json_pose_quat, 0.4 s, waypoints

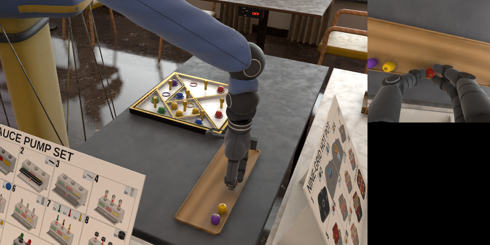R 705 -677 39, 1 4 -100, 27 96 5, 12, tips 0 -17 177, 15 18 178, -15 17 178. Base. Camera 590 -1496 737, -3 85 -53, 100 5 2
{"arm": {"position": [0.705, -0.677, 0.039], "rotation": [0.003, 0.134, 0.991, 0.023], "gripper": 0.012, "thumb": [0.000, -0.017, 0.177], "index": [0.015, 0.018, 0.178], "middle": [-0.015, 0.017, 0.178]}, "base": [0.000, 0.000, 0.000]}

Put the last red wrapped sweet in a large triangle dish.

{"arm": {"position": [0.696, -0.636, 0.097], "rotation": [0.004, 0.133, 0.991, 0.023], "gripper": 0.000, "thumb": [0.000, -0.010, 0.174], "index": [0.015, 0.013, 0.176], "middle": [-0.015, 0.010, 0.176]}}
